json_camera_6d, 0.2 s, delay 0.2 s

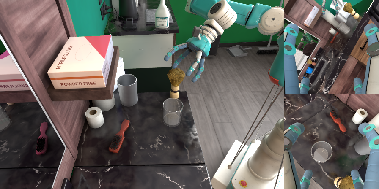R 134 -88 645, -59 79 16, -17 -31 93, 114, tips 0 -64 123, 64 0 123, 0 64 123, -63 0 123. L 565 80 426, -89 -17 43, 45 -52 73, 126, tips 0 73 123, 73 0 123, 0 -73 123, -73 0 123. Camera 605, -5 -74 -68
{"right": {"position": [0.134, -0.088, 0.645], "rotation": [-0.790, -0.524, -0.319, -0.170, -0.312, 0.935], "gripper": 0.114, "thumb": [0.000, -0.064, 0.123], "index": [0.064, 0.000, 0.123], "middle": [0.000, 0.064, 0.123], "ring": [-0.063, 0.000, 0.123]}, "left": {"position": [0.565, 0.080, 0.426], "rotation": [-0.099, -0.838, -0.537, 0.452, -0.519, 0.726], "gripper": 0.126, "thumb": [0.000, 0.073, 0.123], "index": [0.073, 0.000, 0.123], "middle": [0.000, -0.073, 0.123], "ring": [-0.073, 0.000, 0.123]}}

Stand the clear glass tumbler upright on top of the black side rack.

{"right": {"position": [0.146, -0.049, 0.639], "rotation": [-0.839, -0.520, -0.159, 0.022, -0.325, 0.946], "gripper": 0.114, "thumb": [0.000, -0.064, 0.123], "index": [0.064, 0.000, 0.123], "middle": [0.000, 0.064, 0.123], "ring": [-0.064, 0.000, 0.123]}, "left": {"position": [0.565, 0.080, 0.426], "rotation": [-0.098, -0.837, -0.538, 0.453, -0.519, 0.725], "gripper": 0.126, "thumb": [0.000, 0.073, 0.123], "index": [0.073, 0.000, 0.123], "middle": [0.000, -0.073, 0.123], "ring": [-0.073, 0.000, 0.123]}}
